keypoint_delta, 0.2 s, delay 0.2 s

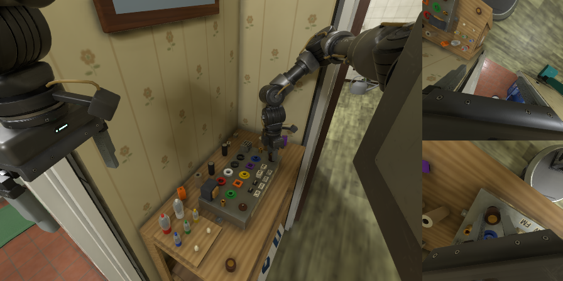R 240 593 704, 10 100 2, 20 0 -98, 32. L -203 219 205, 0 100 0, -28 0 -96, 110. Base. Camera 671, -3 58 82, 100 6 0

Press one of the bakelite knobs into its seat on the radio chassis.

R513506502482500465469500528 L501499500500501500500501500 B500500500
